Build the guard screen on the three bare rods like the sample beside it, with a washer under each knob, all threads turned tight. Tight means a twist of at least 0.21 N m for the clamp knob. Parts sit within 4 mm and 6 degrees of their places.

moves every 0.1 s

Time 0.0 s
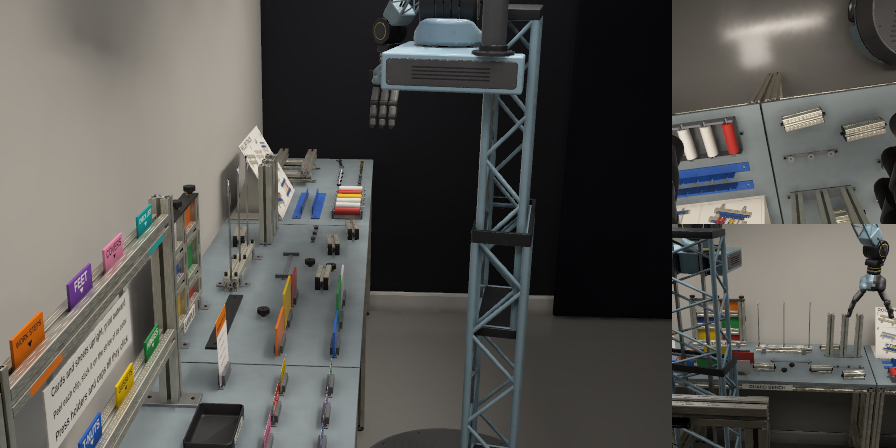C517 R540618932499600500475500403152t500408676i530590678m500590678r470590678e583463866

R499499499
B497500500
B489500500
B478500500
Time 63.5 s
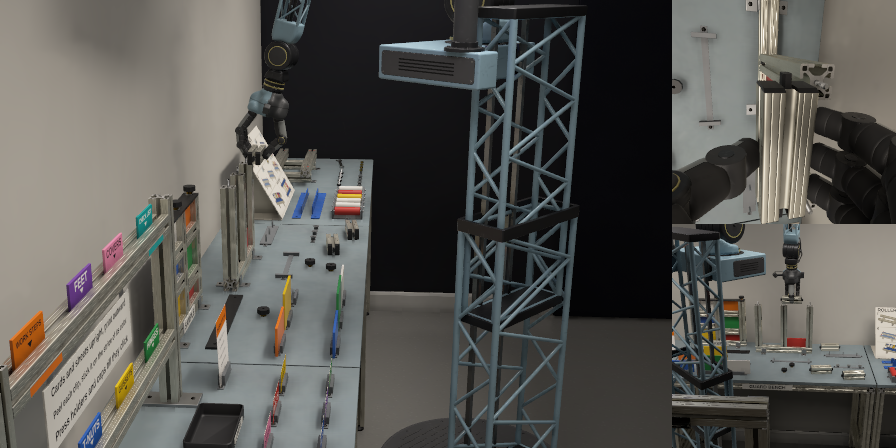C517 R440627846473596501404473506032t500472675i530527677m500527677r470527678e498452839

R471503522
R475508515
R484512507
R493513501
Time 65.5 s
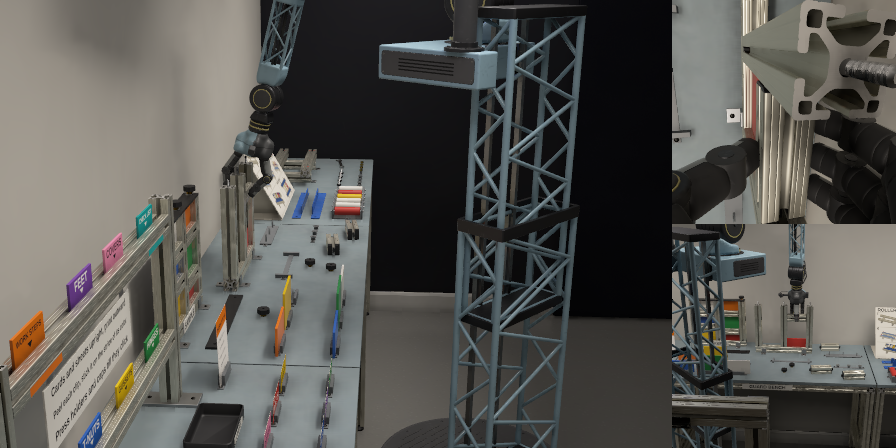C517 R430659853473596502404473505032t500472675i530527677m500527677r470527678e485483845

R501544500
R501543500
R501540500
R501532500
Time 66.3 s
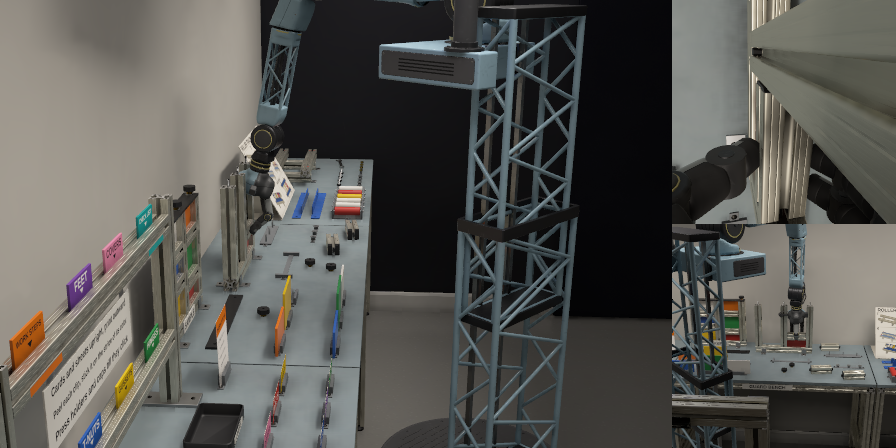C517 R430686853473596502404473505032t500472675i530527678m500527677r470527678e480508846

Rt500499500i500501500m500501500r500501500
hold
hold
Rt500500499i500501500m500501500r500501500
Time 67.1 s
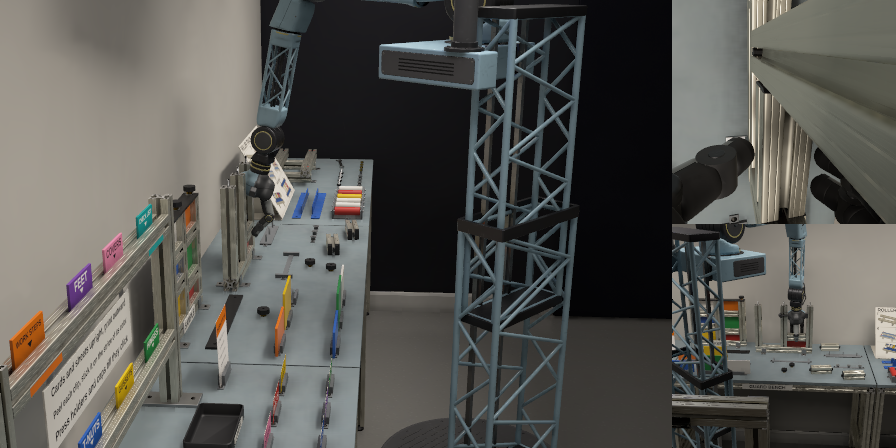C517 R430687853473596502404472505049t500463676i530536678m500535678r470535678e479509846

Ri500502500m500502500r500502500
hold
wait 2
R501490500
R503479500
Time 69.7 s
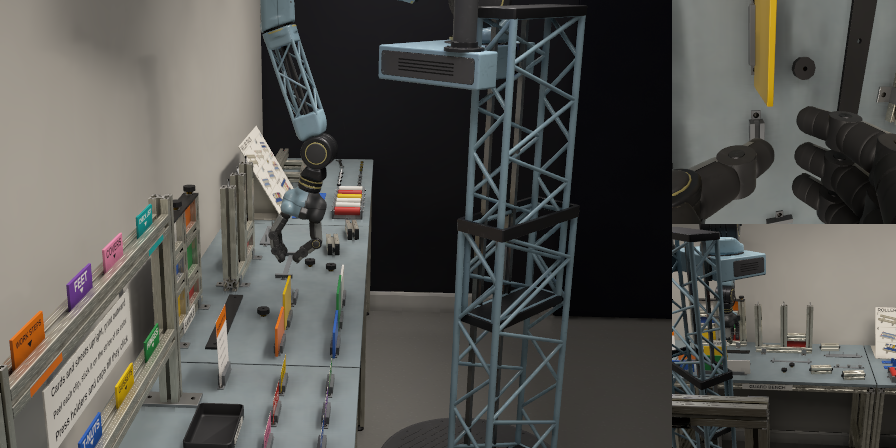C517 R469677759472596502404472506016t500480675i530518678m500519677r470519678e461499775

R500503438r500501500
R500503442
R501503455
R501502470
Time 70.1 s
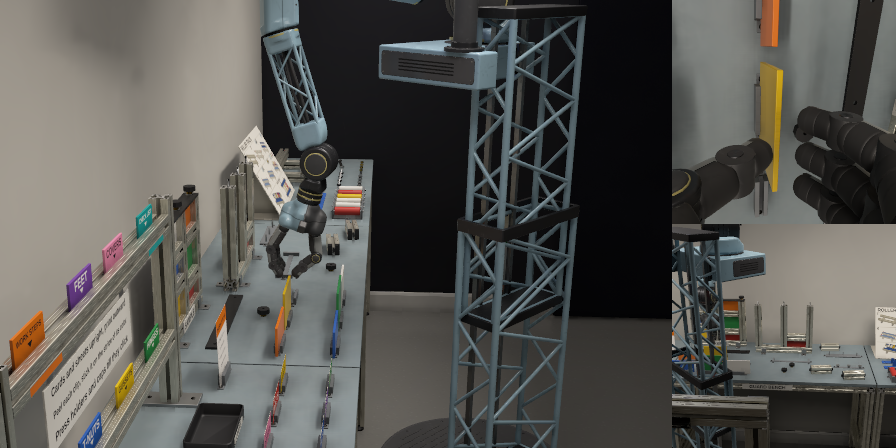C517 R469679737472596502404472506017t500479675i530519678m500519678r470520678e464500752

R500501486
hold
hold
hold
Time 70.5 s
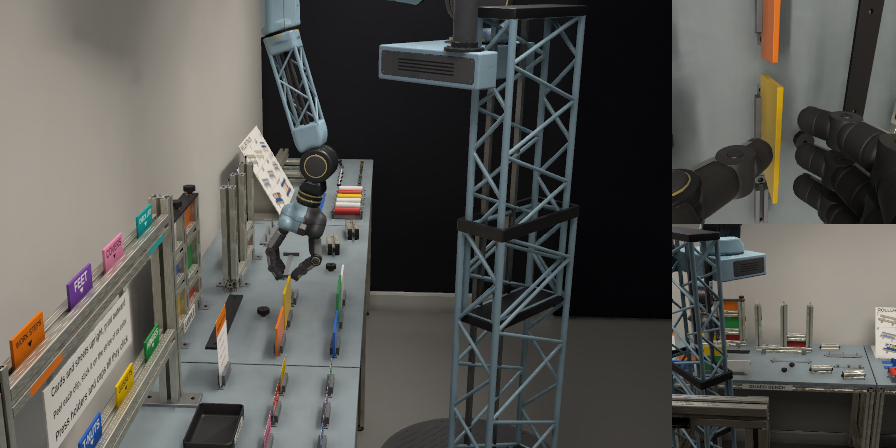C517 R469679735472596502404472506017t500479675i530519678m500519678r470520678e465500748

R500505506
R499512512
R498519513
R498522510
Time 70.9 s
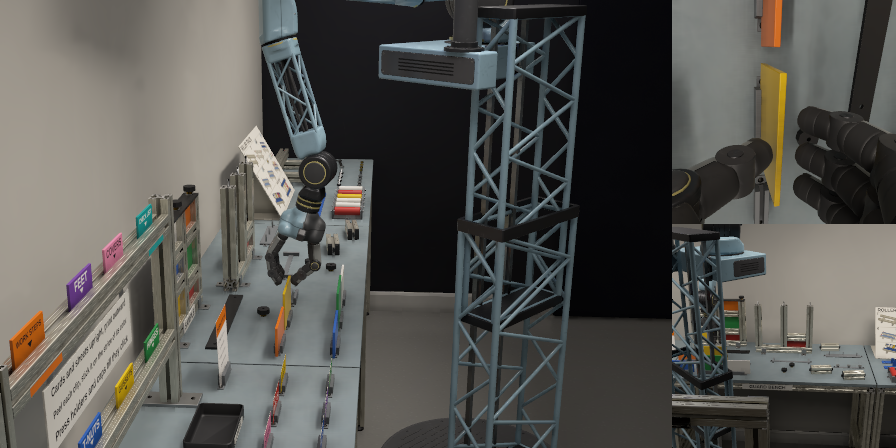C517 R469685739473596502404473506017t500479675i530519678m500519678r470520678e464505752

R500522505
R499518501t500501500i500499500m500499500r500499500
R500511500t500504500i500496500m500496500r500495500
R500503500
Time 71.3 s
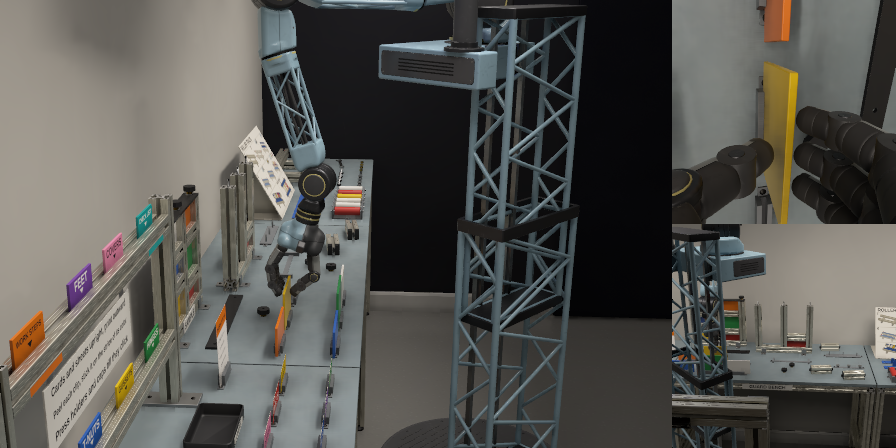C517 R468691740473596502404472506013t500481675i530517678m500517678r470517678e463513753

Rt500504500i500496500m500496500r500495500
Rt500504500i500496500m500496500r500495500
Rt500504500i500496500m500496500r500495500
Rt500504500i500496500m500496500r500495500
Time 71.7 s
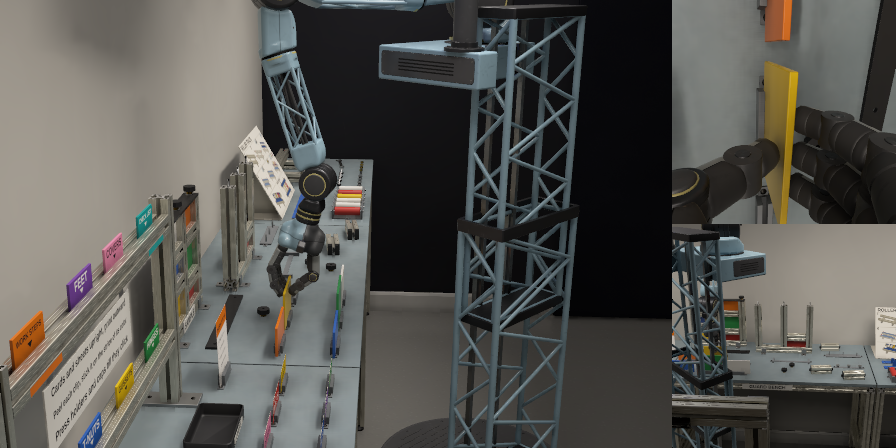C517 R469691740472596502404472506005t500485676i530513678m500513678r470512678e463513753

Rt500499500i500496500m500496500r500495500
Ri500501500m500495500r500501500
Rt500504498i500499499m500499499r500498499
Rt500510496i500497498m500499498r500497498
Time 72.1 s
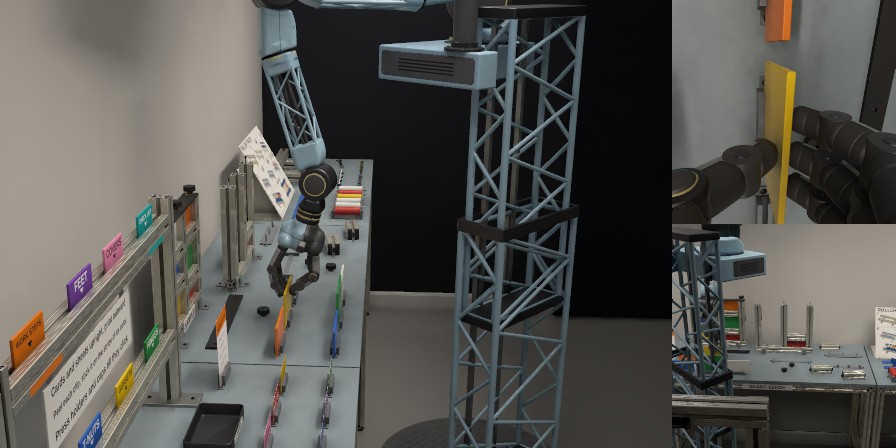C517 R469691740472596502404472506003t500484675i530512678m500511678r470511678e463512753

Rt500513495i500494498m500497498r500494497
R500498500i500495498
R500490500m500495498
R500480501t500510496
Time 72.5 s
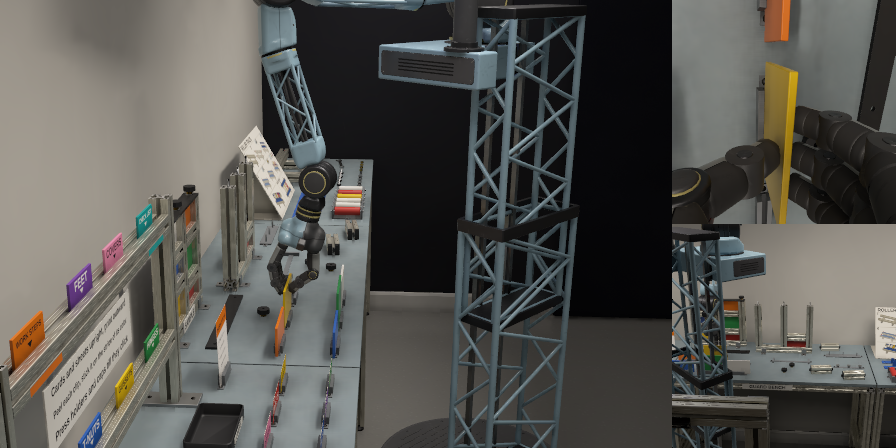C517 R469688740473596502404473506002t500486675i530511678m500511677r470510678e463511753

R497466507
R494455514500500499500
R489453526
R485457536500500498500
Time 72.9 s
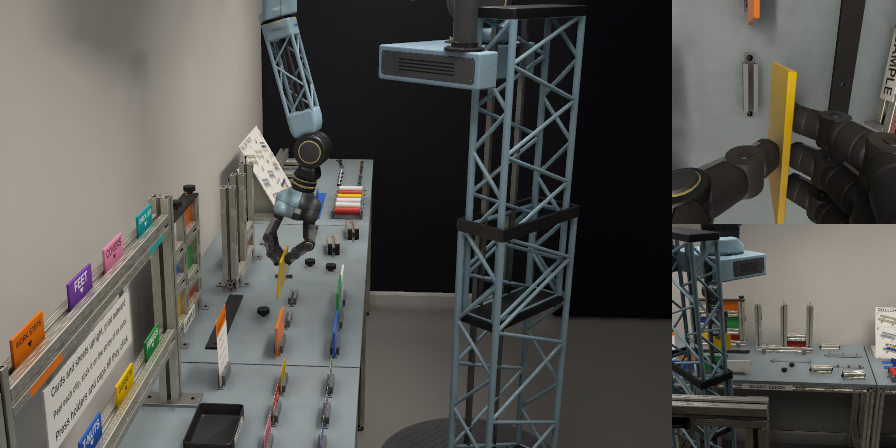C517 R465671748473596502404473506002t500486675i530511677m500511677r470510677e464493759

R482459542
R481459543500500498500
R482460542
R482460542500500498500
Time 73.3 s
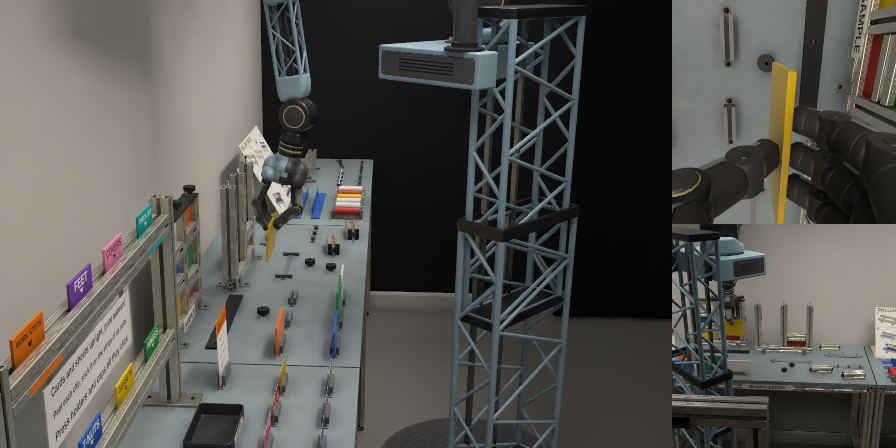C517 R457653766476597501403476505002t500486675i530511677m500511677r470510677e468474774

R483460543
R482459542500500498500
R482459542
R482459542
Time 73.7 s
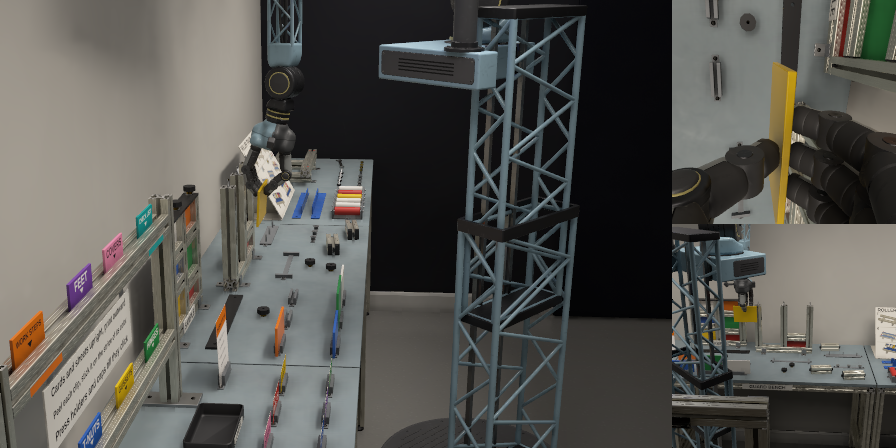C517 R450636783478597501403478505002t500486675i530511677m500511677r470510677e477456787

R482460541500500498500
R482460541
R483461540500500498500
R484464537
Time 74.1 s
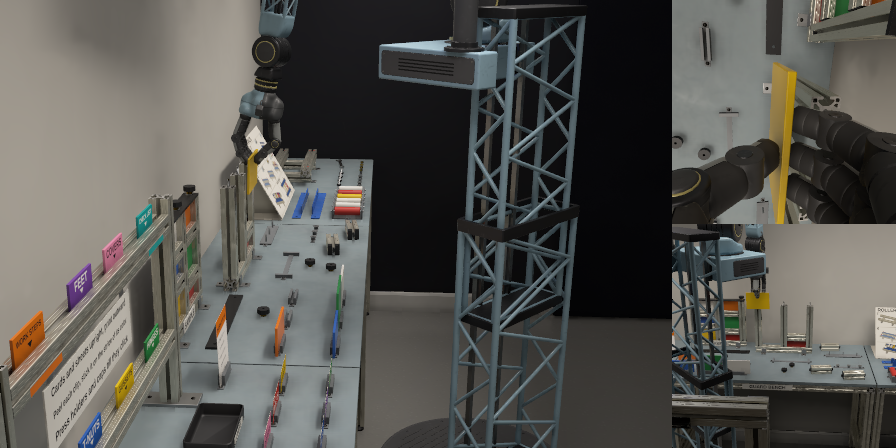C517 R442619801480598501402480506002t500486675i530511677m500511677r470510677e488442797

R488472529
R492482519500501499500
R496491509
hold
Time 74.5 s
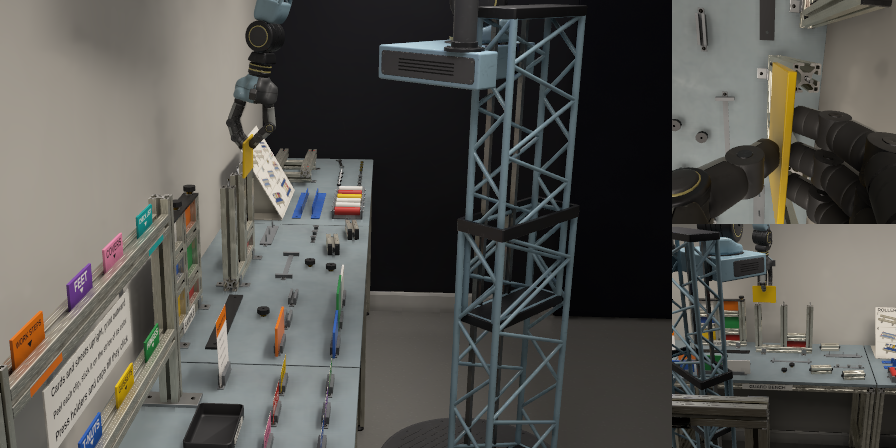C517 R439613807481598501402481506002t500486675i530511677m500511677r470510677e493437800

hold
R494500505500499500500
R487500512500499499500
R477502519500499498500
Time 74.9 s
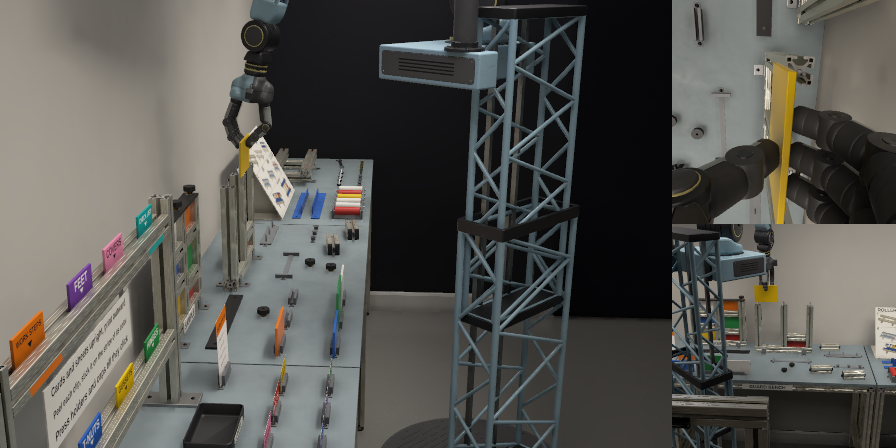C517 R435613811482598501402482505002t500486675i530511677m500511677r470510677e492438801

R473505521500499497500
R477509515
R486513506
R495513501
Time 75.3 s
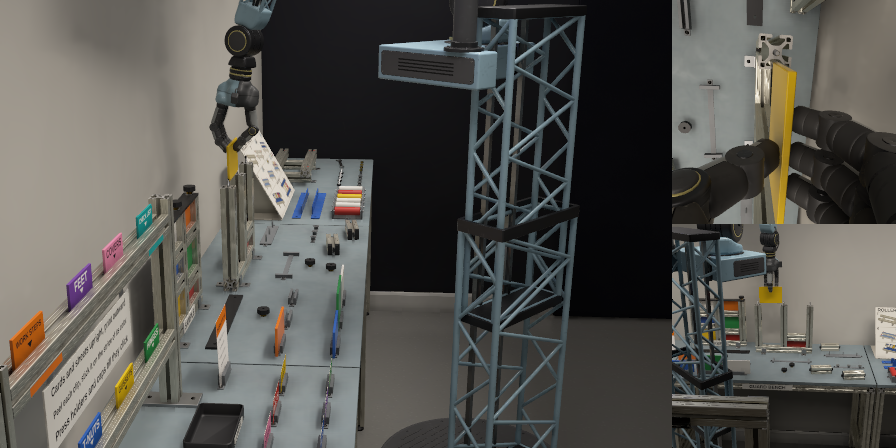C517 R427617816485599500401485505002t500486675i530511677m500511677r470510677e488445804

R499511500i500494498m500496499r500496499
R501509500
R501509500
R501509500
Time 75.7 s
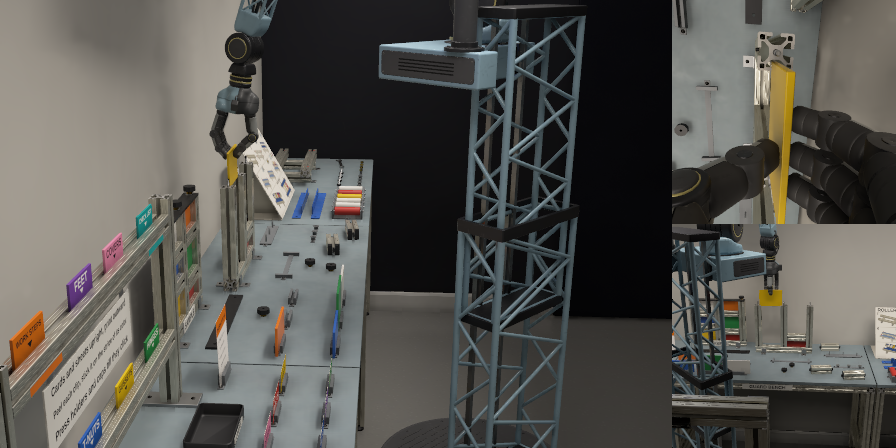C517 R427622816484599501401484505002t500486675i530511677m500511677r470510678e485448804

R500507499
R500504499
hold
hold
hold
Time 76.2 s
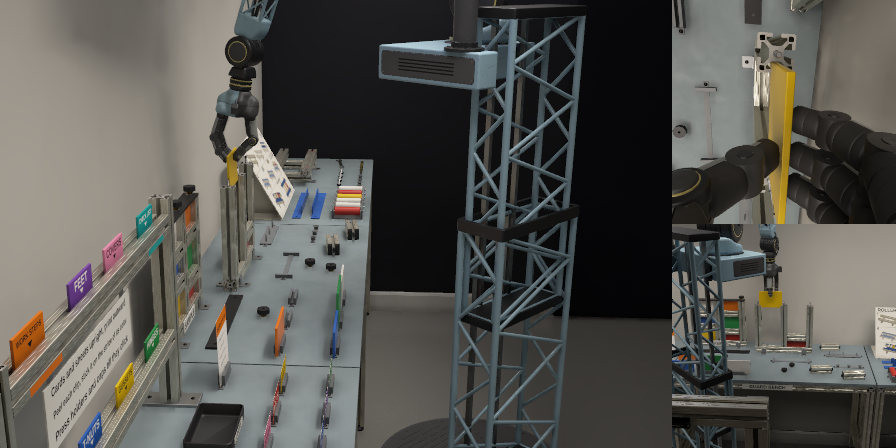C517 R427623816484599501401484505002t500486675i530511677m500511678r470510678e484450805

R501508501500500501500
R501518500500500502500
R501530500500500503500
R500537500500500504500
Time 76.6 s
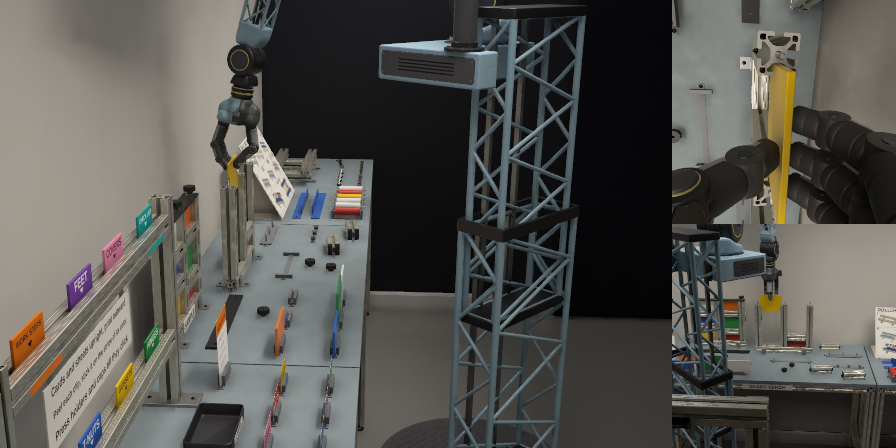C517 R427630816482598501402482505002t500486675i530511677m500511678r470510678e481455807

R501541501500500505500
R501541501500500505500
R501541500500500505500
R501541500501500504500
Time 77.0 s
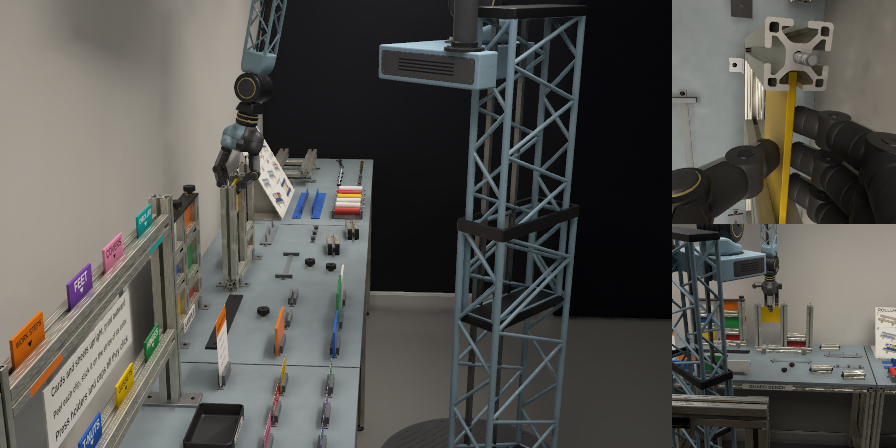C517 R427648816476597501403476505002t500486675i530511678m500511678r470510678e475470814

R501541499
R500541499500500502500
R501541500
R501541501
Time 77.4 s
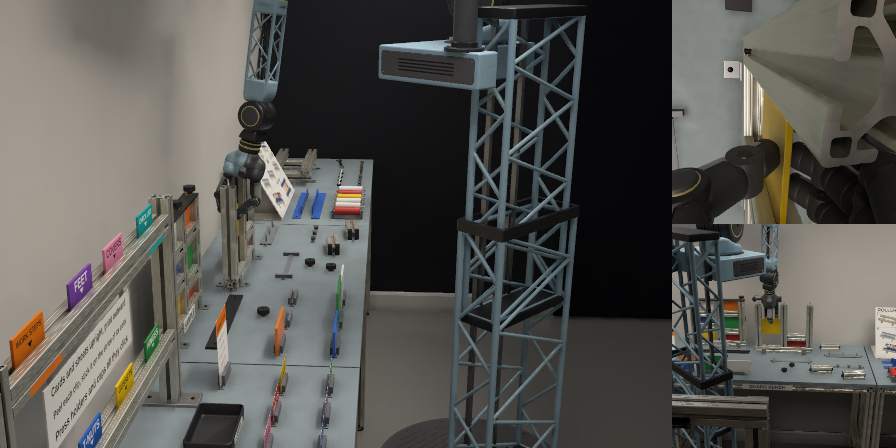C517 R427666816474596501404474505002t500486675i530511678m500511678r470510678e470487817

R501540501
R500537500
R500527500
R501518500
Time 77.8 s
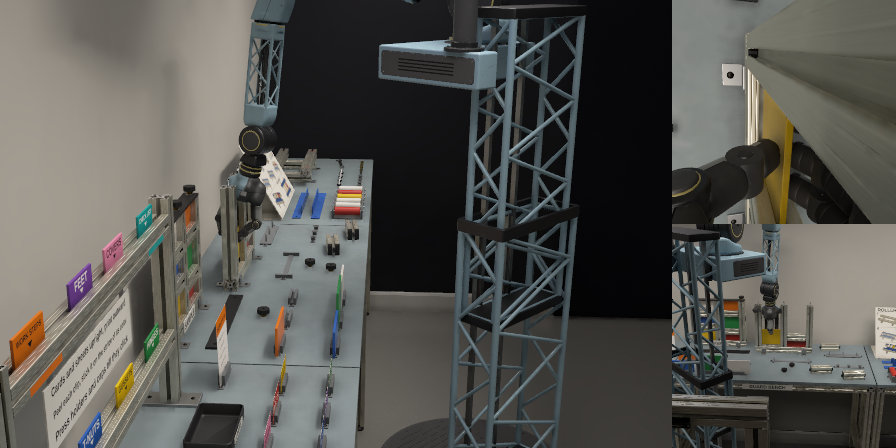C517 R427682816474596501404474505002t500486675i530511678m500511678r470510678e467501819

R501513500
R500511500t500507497i500495498m500497498
R500507500t500502499i500498499m500499499r500499499
Rt500499500i500501500m500501500r500501500
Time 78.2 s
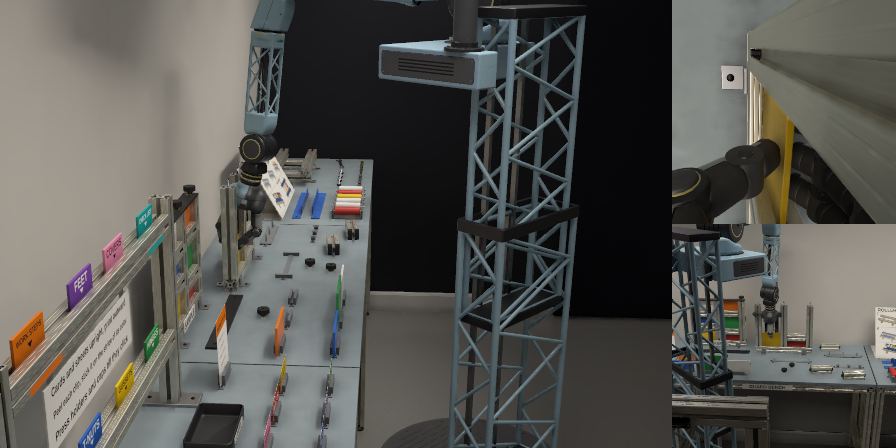C517 R427686816473596501404473505002t500486675i530511678m500511677r470511678e467506819

hold
Rt500499500i500501500m500501500r500501500
Rt500499500i500501500m500501500r500501500
Rt500497500i500503500m500503500r500503500
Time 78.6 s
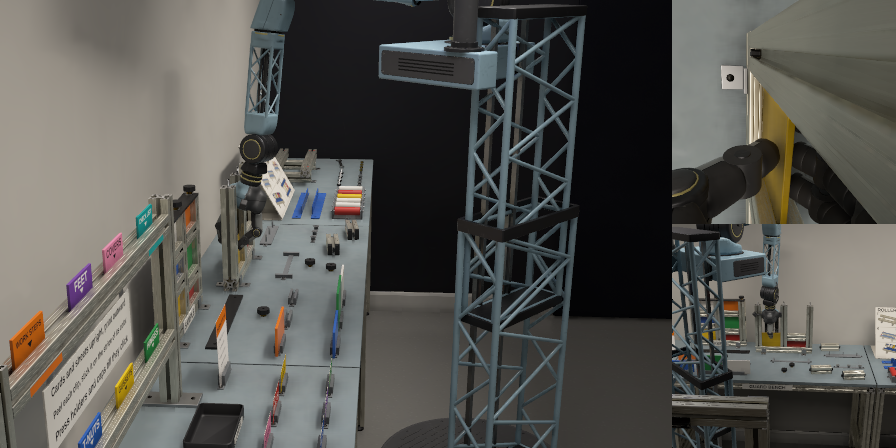C517 R427686816473596501404473505005t500484675i530513678m500513678r470512678e467506819

Rt500495500i500504500m500504500r500504500
Ri500504500m500504500r500504500
Rt500498500i500503500m500503500r500504500
Rm500502500
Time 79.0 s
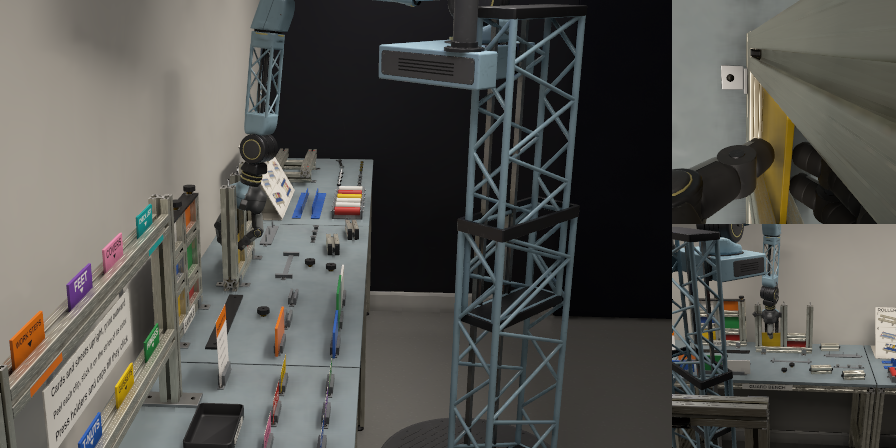C517 R427686816473596501404473505014t500480675i530517678m500517678r470517678e467506819

hold
Rt500499500i500501500
hold
hold
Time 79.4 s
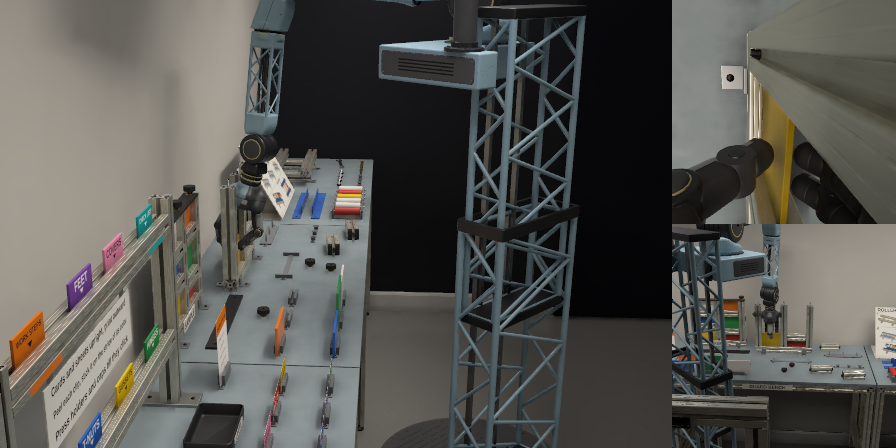C517 R427686816473596501404473505015t500480675i530518678m500518678r470518678e467506819

hold
hold
hold
hold
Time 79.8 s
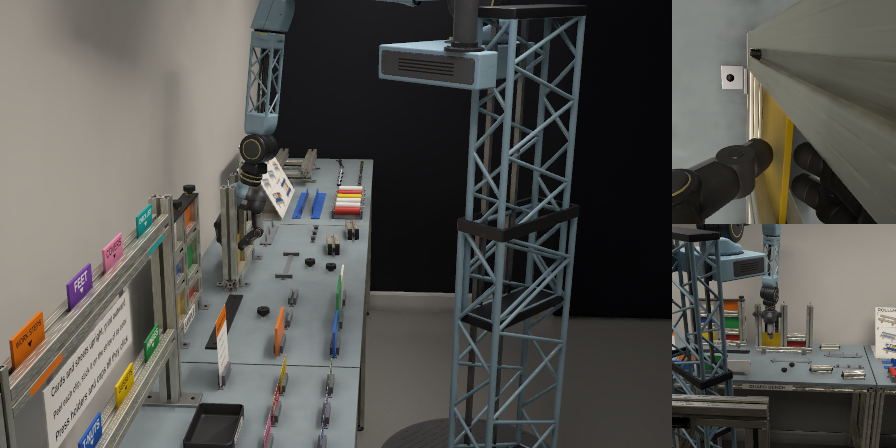C517 R427686816473596501404473505015t500479675i530518678m500518678r470518678e467506819

hold
R500489500
R504479500
R520474499
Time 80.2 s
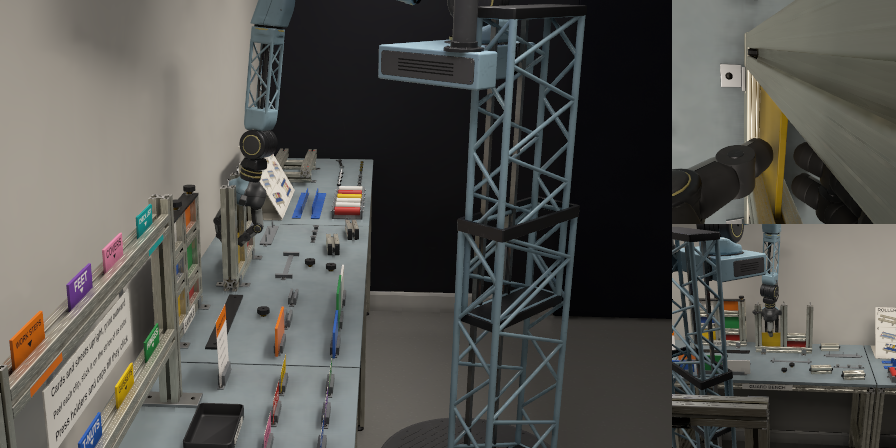C517 R427682816473596501404473505015t500479675i530519678m500518678r470518678e467502819

R539476498e510473514
R554481497e512478520
R561488499t500498500i500502500m500503500r500503500
R561496508500499500500t500494500i500506500m500506500r500506500
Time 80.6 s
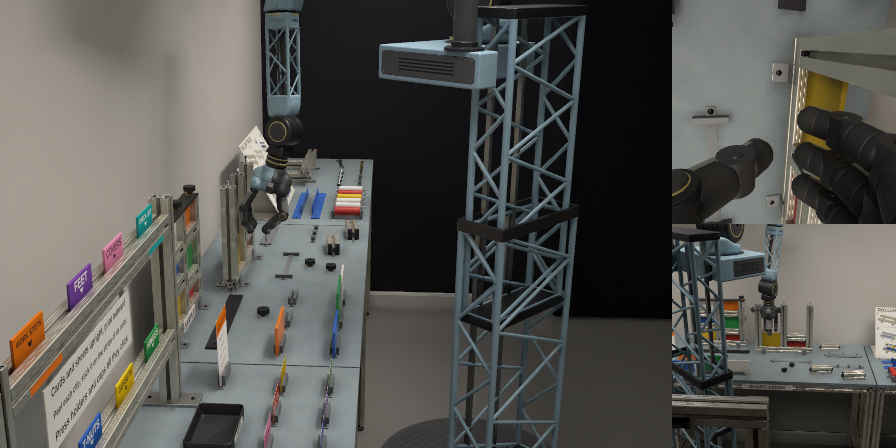C517 R448674815473596502404473505016t500479675i530519678m500519678r470519678e472492826

R558503520t500491500i500509500m500509500r500509500
R551510534499498500500t500489500i500511500m500511500r500511500
R544514544t500488500i500511500m500512500r500512500
R538515550500498501500t500490500i500510500m500510500r500510500
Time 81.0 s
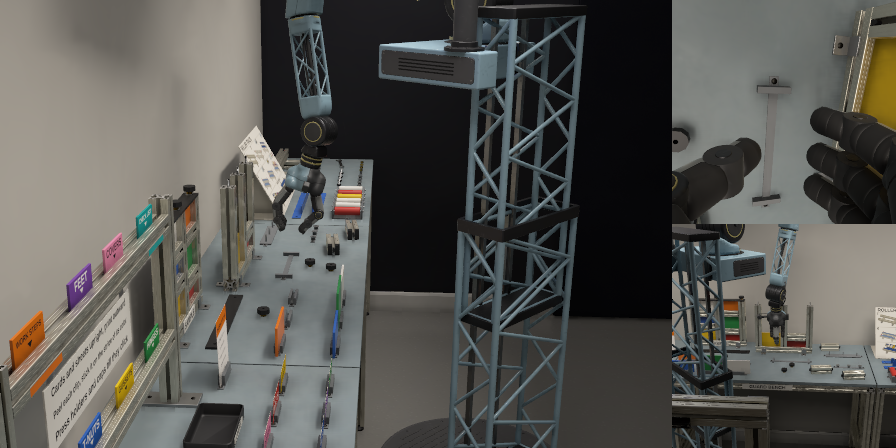C517 R470677828472596501404472502039t500468675i530530678m500530678r470530678e481497846

R534516552500498501500
R532516554500498501500
R531516556500498501500
R530516555500498501500
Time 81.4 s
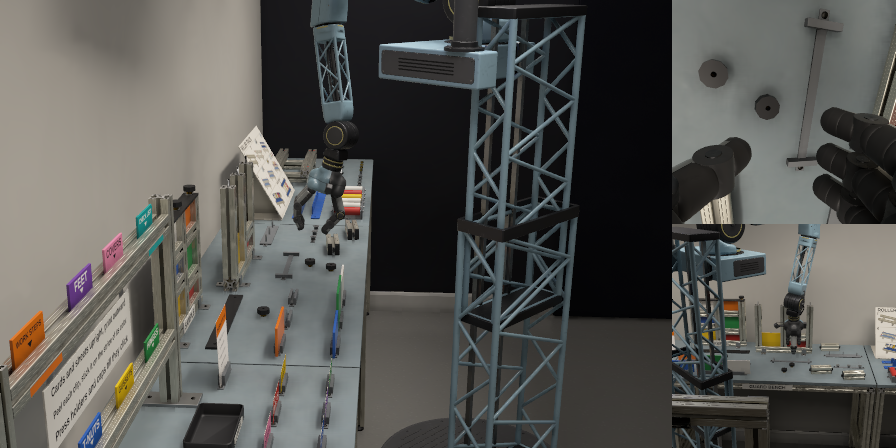C517 R484684851471596500404471499051t500462675i530537678m500536678r470537678e498503868

R529516555500498501500
R528516553500498501500
R526514551500498501500
R521511539
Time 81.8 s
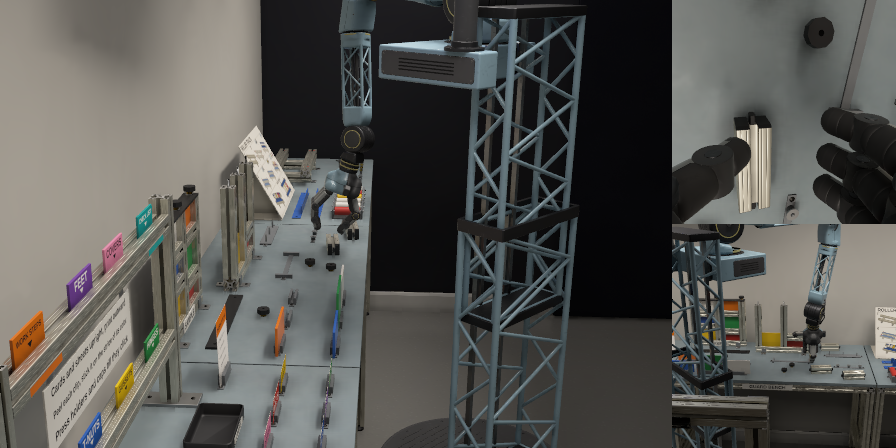C517 R495690874469595499405469496051t500462675i530537678m500536678r470537678e520510886

R514507526500499500500
R506503513
hold
hold
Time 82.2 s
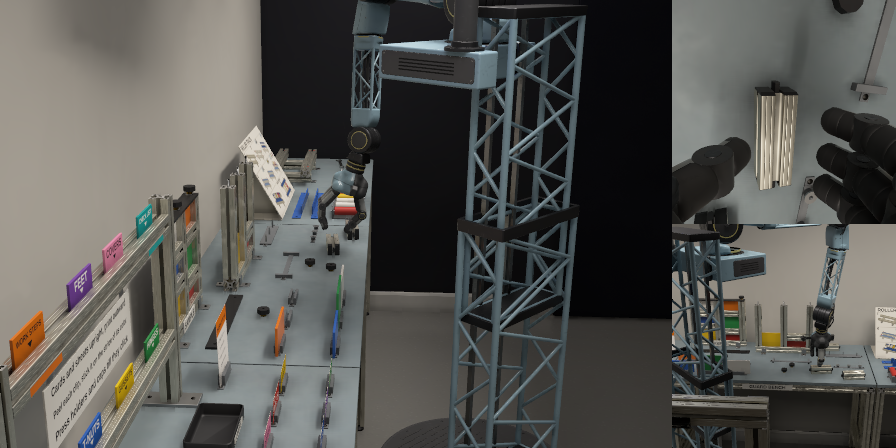C517 R499692881469595498405469495052t500462675i530537678m500536678r470537678e529512891

hold
R500500500
R500502501
R497508505
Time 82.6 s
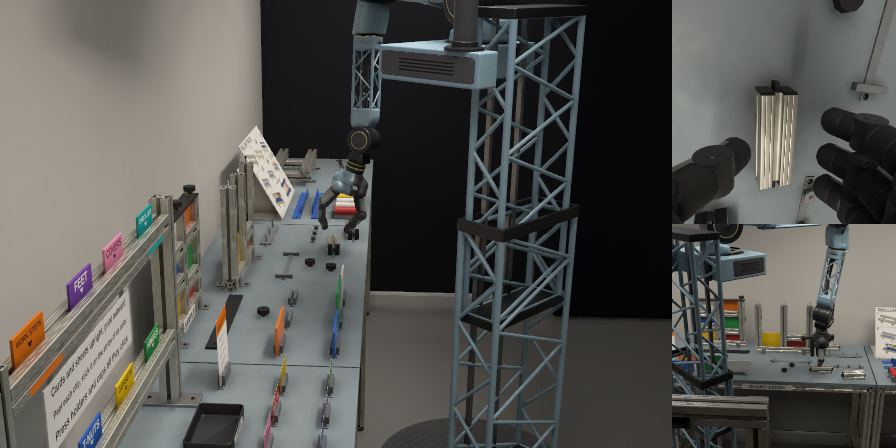C517 R499693881469595498405469495052t500462675i530537678m500536678r470537678e528512891

R494515509
R494522509
R496525508
R499524504
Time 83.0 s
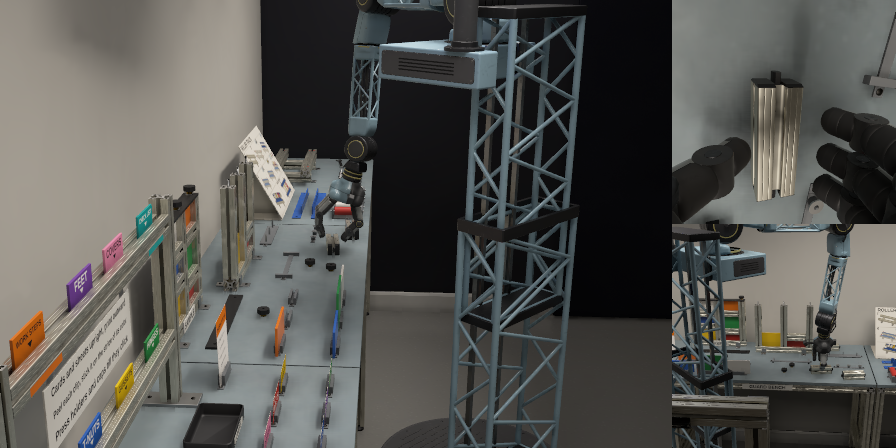C517 R496701884470595498405470495052t500462675i530537678m500536678r470537678e530521892

R500520501t500501500i500498500m500499500r500498500
R500512500t500505500i500495500m500495500r500494500
Rt500508500i500491500m500492500r500491500
Rt500510501i500489500m500489500r500489500
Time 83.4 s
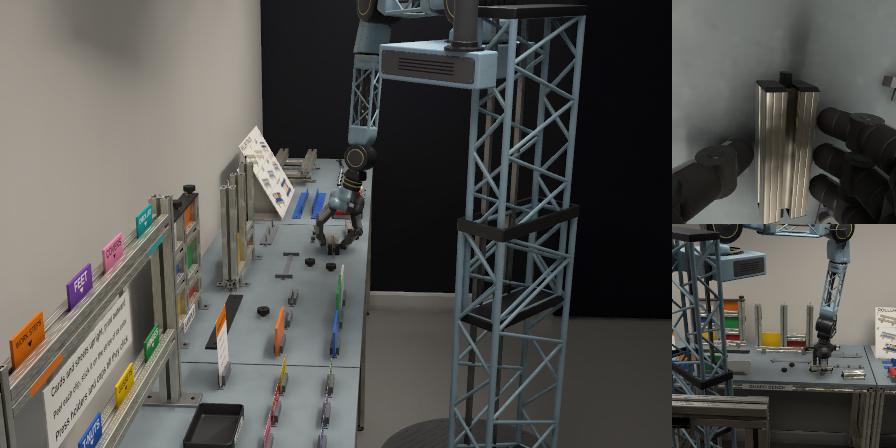C517 R496707885470595498405469495044t500465675i530532678m500532678r470532678e531526892

Rt500510500i500495500m500490500r500495500
Rt500499500i500499500m500500501r500499500
Rt500511496i500494498m500496498r500494498
Rt500522492i500488496m500489496r500487496
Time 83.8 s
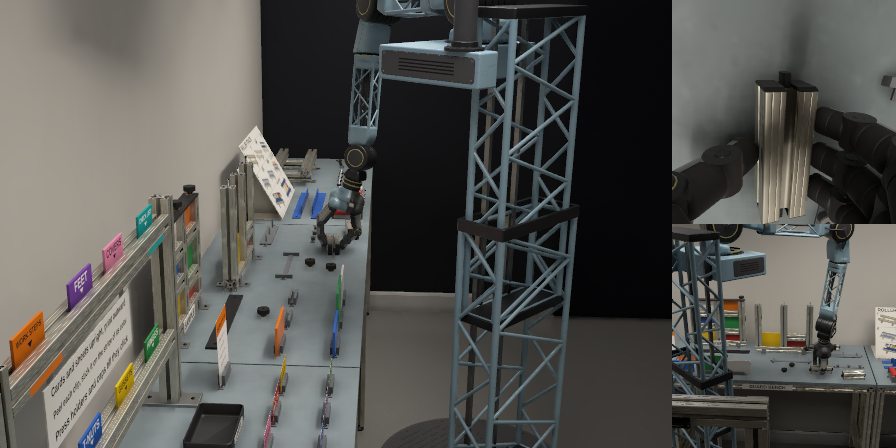C517 R496707885470595498405469495036t500469676i530528678m500528678r470528678e531526892

R500498500t500531487i500483494m500484494r500482494
R500490500i500484495
R498480498t500530488i500484496m500485496r500483495
R492467489
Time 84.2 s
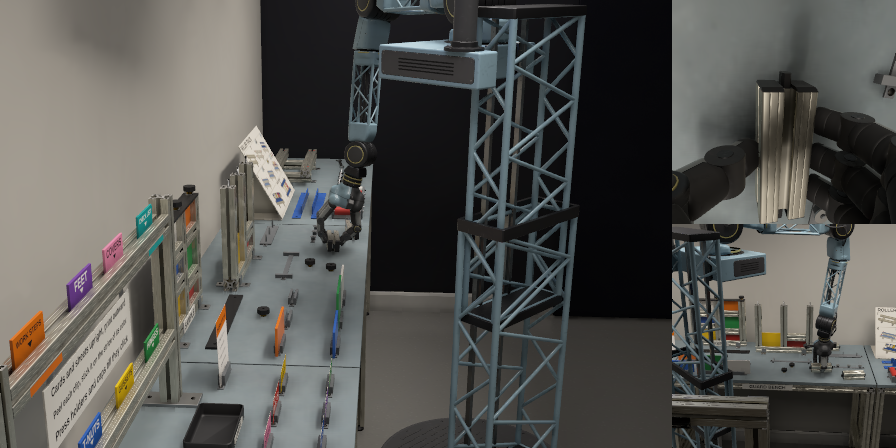C517 R496703884469595499405469495032t500471675i530526677m500526677r470526678e530522892

R485459479500501500500
R477458469i500484495
R471461462500501499500
R469463459500502499500
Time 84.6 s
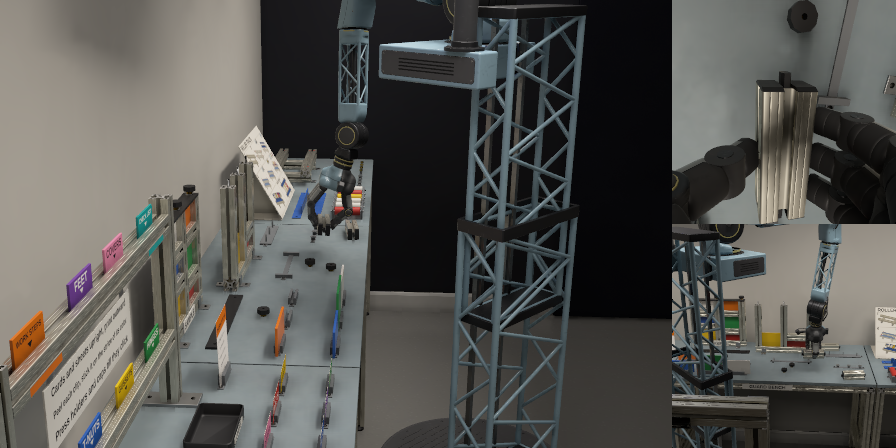C517 R487686872470595499405470497032t500471675i530526678m500526678r470526678e515505882

R470463459
R471463459499501499500
R470463459499502499500e471464463
R470464459e473464460
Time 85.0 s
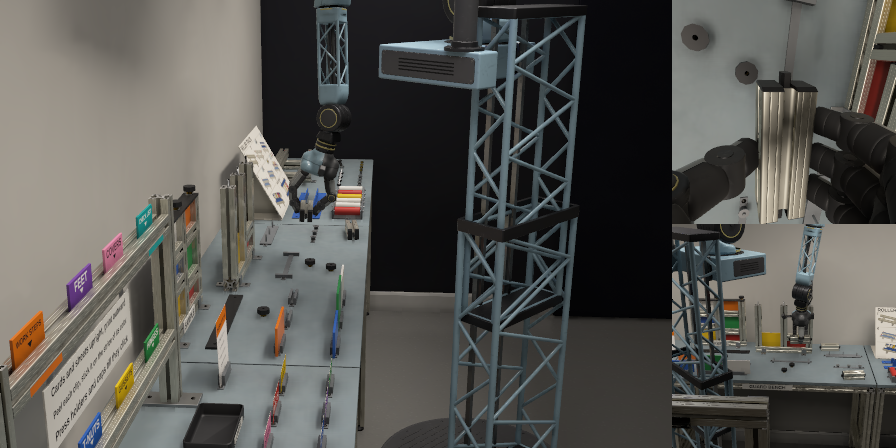C517 R475670855471596500404471500032t500471675i530526678m500526678r470526678e500489866

R470464459500501500500e474464456
R470463459500501500500e477464454
R470463459500502499500e480463453
R470463459
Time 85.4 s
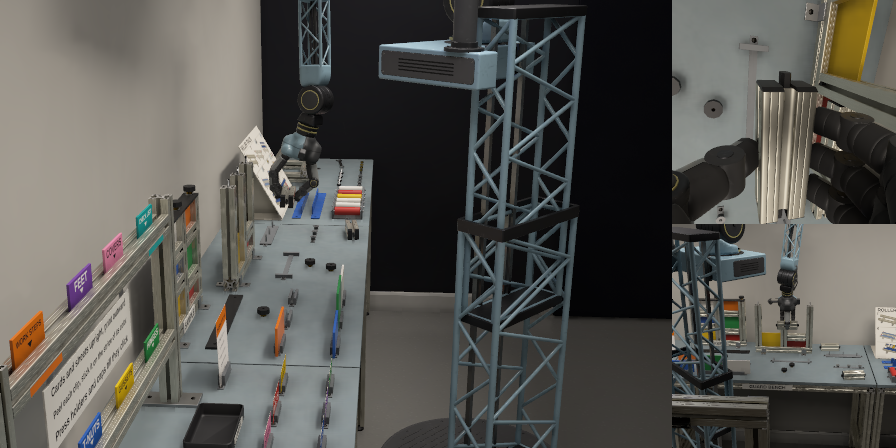C517 R462654837471596501404471502032t500471675i530526678m500526678r470526678e490473846

R470463459500501499500
R470463459500502500500
R471464459500502500500
R472465461
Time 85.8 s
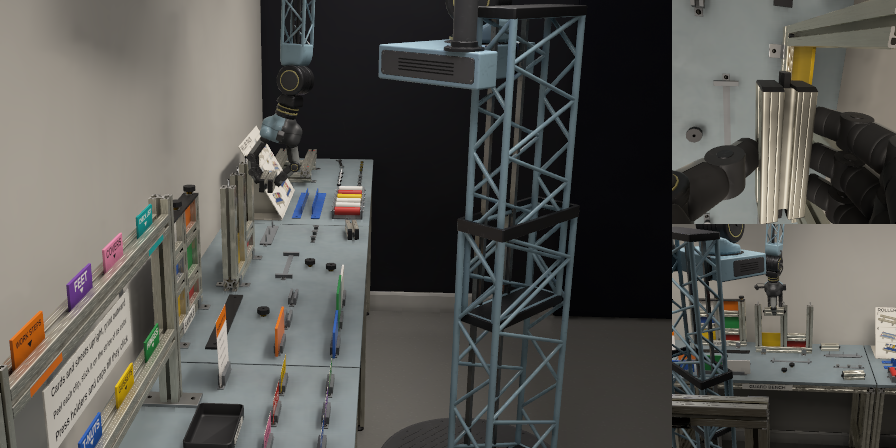C517 R450639820472596501404472504032t500471675i530526678m500526678r470526678e485458824

R473467464500501499500
R479474472
R486482481
R494491492
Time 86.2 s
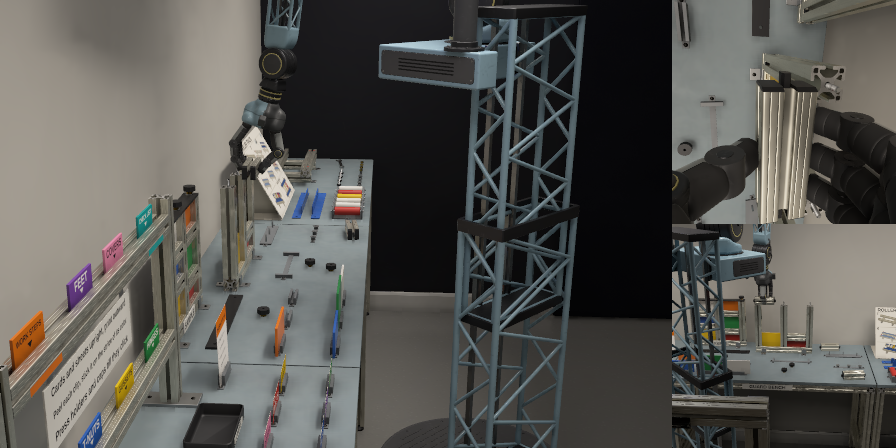C517 R441628807473596502404473505032t500471675i530526678m500526678r470526678e486449808

hold
R500500500
hold
hold
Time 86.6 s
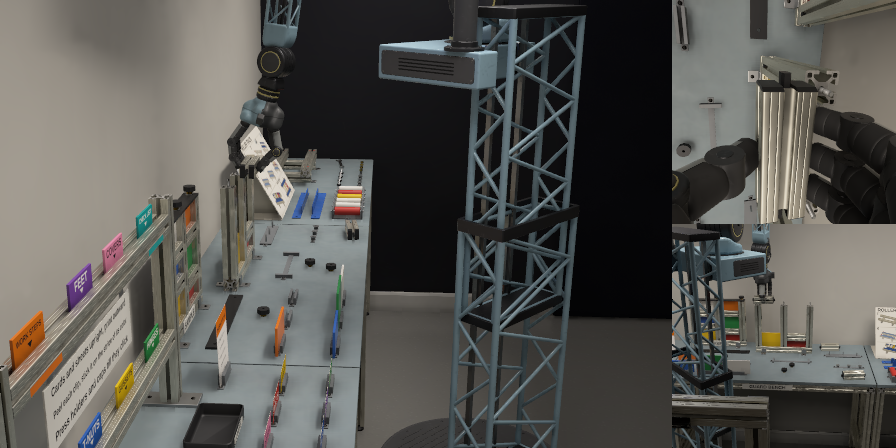C517 R440627807473596502404473505032t500471675i530526678m500526678r470526678e486448807

R500499500500501500500
R497499504
R491499509
R483500516
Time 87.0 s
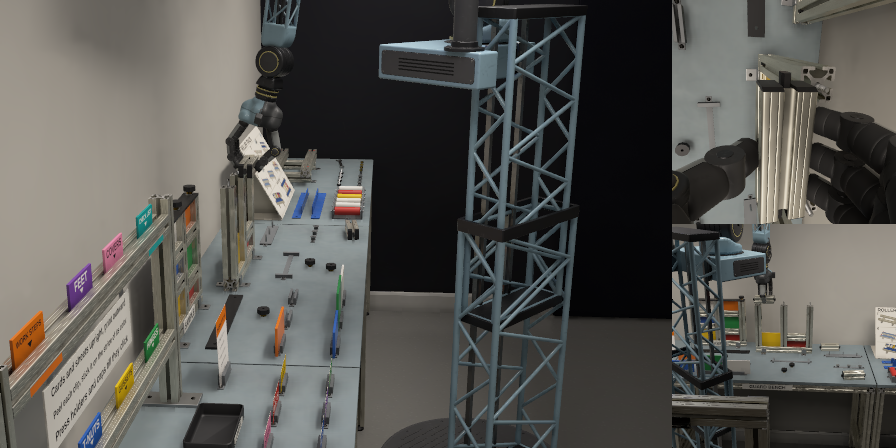C517 R439627808473596502404473506032t500471675i530526678m500526678r470526678e485448807

R474501523
R474504521499500501500
R481510512
R489512504
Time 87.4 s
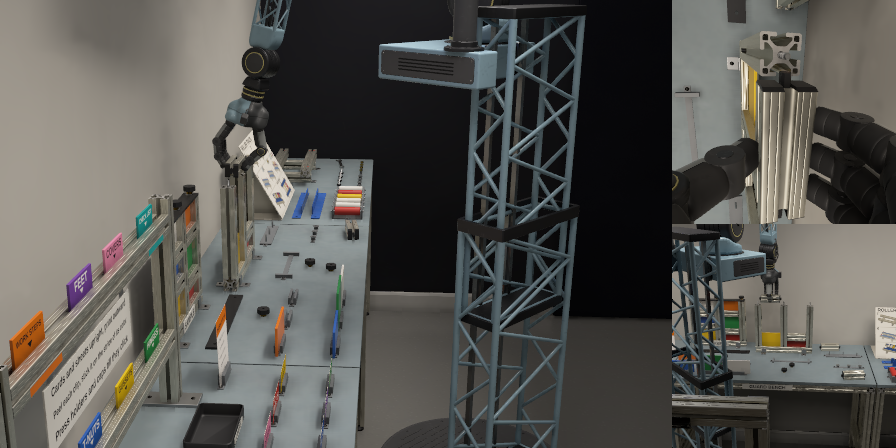C517 R429629816472596501404472506032t500471675i530526678m500526678r470526678e484453813

R496512500
R500510499
R501510500
R501509501
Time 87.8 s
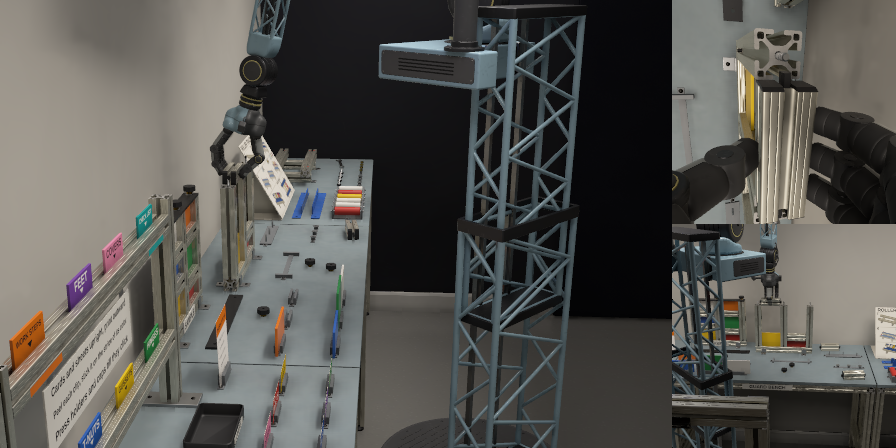C517 R427634816472596501404472506032t500471675i530526678m500526678r470526678e481458814

R500508500
R500505500
R501503500
hold
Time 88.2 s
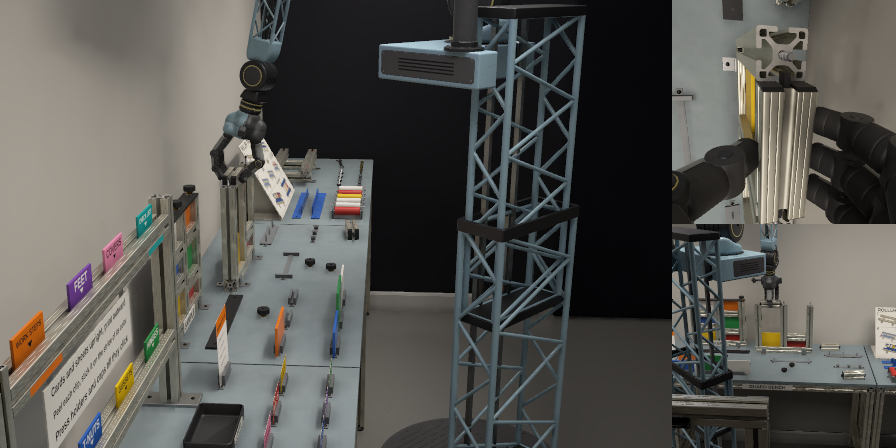C517 R427637816472596501404472506032t500471675i530526678m500526678r470526678e480460814

hold
R500499500
R500504500
R500515500
R501528500
